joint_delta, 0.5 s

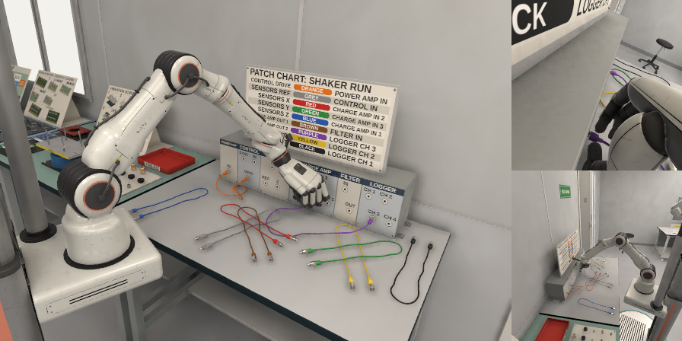R joints -7 40 93 -73 48 116, 771 -32 42, 26 5 -96, 32 -95 3, 6, tips 24 47 155, 25 88 157, 9 61 104, -14 57 92, -30 54 82. Torso joints 501. Base. Camera -87 -875 705, 54 74 -41, 82 -58 3

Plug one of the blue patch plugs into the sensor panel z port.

R506407598509440504499t500500500i500500500m500501501r500501502l500501502 B500500500
